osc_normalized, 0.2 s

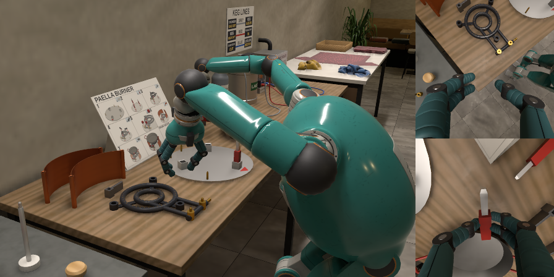R 520 -506 94, -7 -6 -100, 65 -76 0, 13, tips 0 -15 145, 12 16 146, -12 16 146. L 386 359 235, 19 -30 -94, -84 -55 0, 34, tips 0 26 146, 12 -25 146, -12 -25 147. Base. Camera 121 1247 650, 20 -92 -34, -97 -22 1

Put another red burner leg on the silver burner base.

[-0.014, 0.044, 0.069, 0.078, -0.080, 0.369, 0.99, 0.000, 0.000, 0.000, 0.000, 0.000, 0.000, 0.000, 0.000, 0.000, 0.000, 0.000, 0.000, 0.000, 0.000, 0.000, 0.45, 0.000, 0.000, 0.000, 0.000, 0.000, 0.000, 0.000, 0.000, 0.000, 0.000, 0.000, 0.000]
